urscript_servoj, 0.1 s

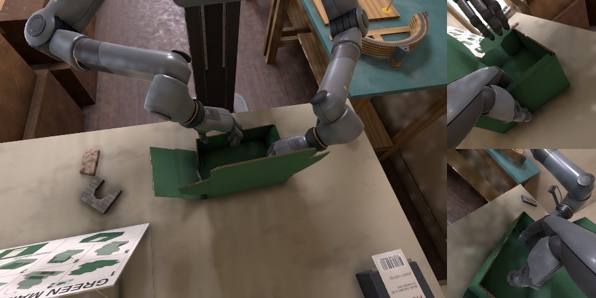R joints 36 57 -42 119 86 -66 -39, 480 -86 922, 6 0 -100, -5 100 0, 51, tips 17 13 123, 27 80 124, 6 81 124, -16 81 121. L joints 30 34 -34 92 78 -73 -56, 540 87 824, 0 -7 -100, 2 100 -7, 17, tips 17 -31 127, 25 -65 126, 6 -65 127, -14 -63 121. Torso joints 677. Base. Camera 827 -145 1520, -45 10 -89, 20 98 1
servoj([0.6216, 0.9902, -0.7406, 2.0818, 1.4942, -1.1449, -0.6760]) # right
rq_move(118) # right
set_thumb([0.017, 0.013, 0.123]) # right
set_index([0.027, 0.080, 0.124]) # right
set_middle([0.006, 0.081, 0.124]) # right
set_ring([-0.016, 0.081, 0.121]) # right
servoj([0.5183, 0.5974, -0.5870, 1.6059, 1.3645, -1.2761, -0.9833]) # left
rq_move(209) # left
set_thumb([0.017, -0.031, 0.127]) # left
set_index([0.025, -0.065, 0.126]) # left
set_middle([0.006, -0.065, 0.127]) # left
set_ring([-0.014, -0.063, 0.121]) # left
set_torso([0.677])
set_base([0.000, 0.000, 0.0000])

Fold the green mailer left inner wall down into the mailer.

servoj([0.6661, 0.8880, -0.8260, 2.1110, 1.3520, -1.1126, -0.6224]) # right
set_thumb([0.016, 0.012, 0.123]) # right
set_index([0.027, 0.081, 0.124]) # right
set_middle([0.006, 0.080, 0.124]) # right
servoj([0.5161, 0.5964, -0.5863, 1.6046, 1.3648, -1.2729, -0.9853]) # left
rq_move(249) # left
set_thumb([0.019, -0.046, 0.124]) # left
set_index([0.024, -0.060, 0.124]) # left
set_middle([0.006, -0.059, 0.124]) # left
set_ring([-0.013, -0.059, 0.119]) # left
set_base([0.000, 0.000, 0.0004])
